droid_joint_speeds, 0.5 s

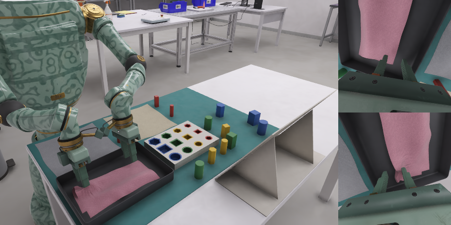R joints 42 -7 -16 75 139 120 67, 581 -110 787, 21 0 -98, 98 -1 21, 38. L joints 66 12 -69 70 76 -99 -8, 584 67 788, 21 -1 -98, -98 1 -21, 38. Torso joints 292. Base. Camera 1198 -311 1367, -64 59 -49, 67 74 1

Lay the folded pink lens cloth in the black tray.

[0.10, 0.10, -0.13, 0.25, -0.10, 0.40, -0.13, 0.65, 0.12, 0.08, 0.03, 0.26, 0.18, -0.26, 0.23, 0.65, -0.068, 0.000, 0.000, 0.000]
